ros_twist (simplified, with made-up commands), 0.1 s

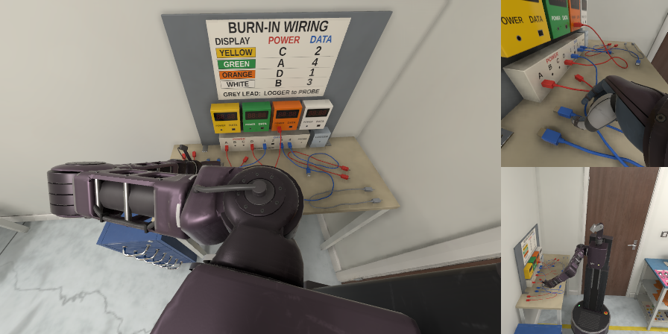R 307 -488 37, 13 -63 -77, -98 -20 1, 16, tips 13 20 104, 12 59 105, 6 37 62, -9 33 55, -18 33 50. Base. Head -78 52. Camera 67 -75 606, 13 -60 -79, -98 -21 0

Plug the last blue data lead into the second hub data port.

twist: {linear: {x: 0.007, y: -0.065, z: -0.044}, angular: {x: 0.00, y: 0.00, z: 0.00}}
gripper: {position: 0.016}
thumb: {thumb_x: 0.000, thumb_y: 0.000, thumb_z: 0.000}
index: {index_x: 0.000, index_y: 0.000, index_z: 0.000}
middle: {middle_x: 0.000, middle_y: 0.000, middle_z: 0.000}
ring: {ring_x: 0.000, ring_y: 0.000, ring_z: 0.000}
little: {little_x: 0.000, little_y: 0.000, little_z: 0.000}
cmd_vel: {linear: {x: 0.000, y: 0.000}, angular: {z: 0.00}}
head: {pan: 0.00, tilt: 0.00}
